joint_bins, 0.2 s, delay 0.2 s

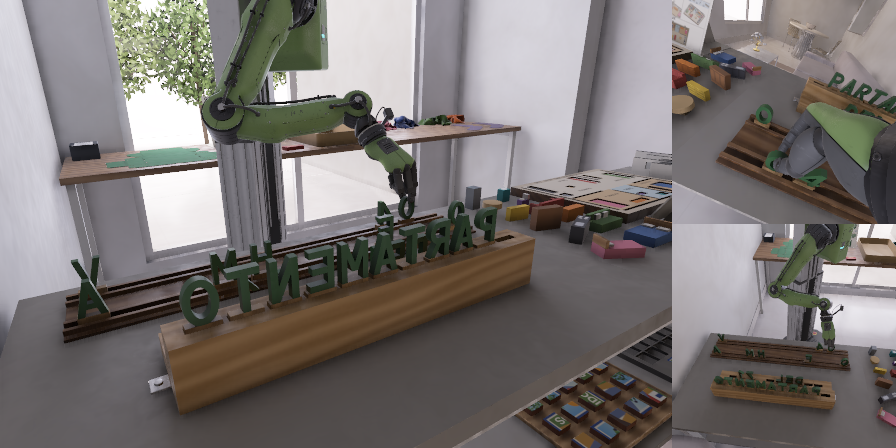R joints -24 34 127 -73 79, 370 -317 76, 20 17 -97, 64 -77 0, 3, tips 15 33 124, 16 58 126, 7 44 74, -10 40 66. Torso joints 756. Base. Camera 385 -1235 321, -18 93 -32, 98 18 -3

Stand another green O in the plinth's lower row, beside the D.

129 130 132 124 129 0 128 129 127 128 128 128 128 128 127 128 128 128 128 128 128 128
